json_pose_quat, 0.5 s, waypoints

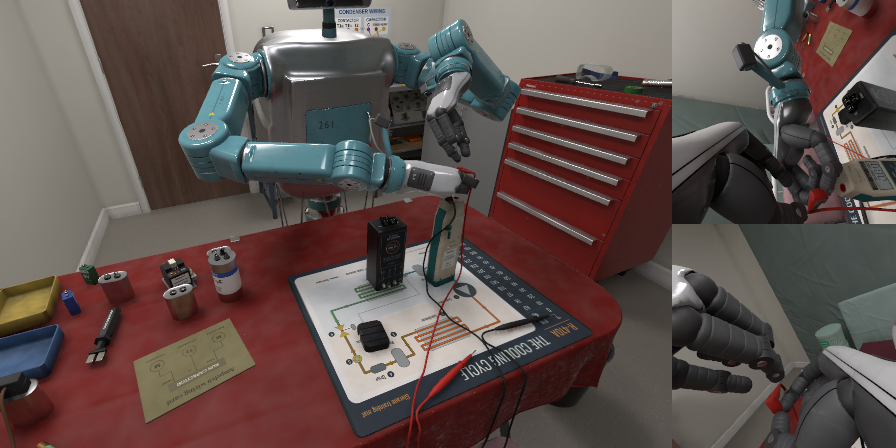R 577 52 231, -29 89 -34, 95 31 0, 0, tips 18 37 106, 19 53 108, 7 44 65. L 574 43 284, 51 19 -84, -42 91 -5, 10, tips 14 -29 124, 15 -65 125, 7 -43 74. Base. Camera 1031 -409 494, -79 35 -51, 42 91 -3
{"right": {"position": [0.577, 0.052, 0.231], "rotation": [0.464, -0.481, -0.663, -0.338], "gripper": 0.000, "thumb": [0.018, 0.037, 0.106], "index": [0.019, 0.053, 0.108], "middle": [0.007, 0.044, 0.065]}, "left": {"position": [0.574, 0.043, 0.284], "rotation": [0.280, -0.211, 0.936, 0.039], "gripper": 0.010, "thumb": [0.014, -0.029, 0.124], "index": [0.015, -0.065, 0.125], "middle": [0.007, -0.043, 0.074]}, "base": [0.000, 0.000, 0.000]}

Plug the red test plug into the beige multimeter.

{"right": {"thumb": [0.018, 0.040, 0.105], "index": [0.020, 0.050, 0.106], "middle": [0.007, 0.044, 0.066]}, "left": {"position": [0.576, 0.044, 0.261], "rotation": [0.286, -0.221, 0.932, 0.034], "gripper": 0.009, "middle": [0.007, -0.043, 0.073]}}
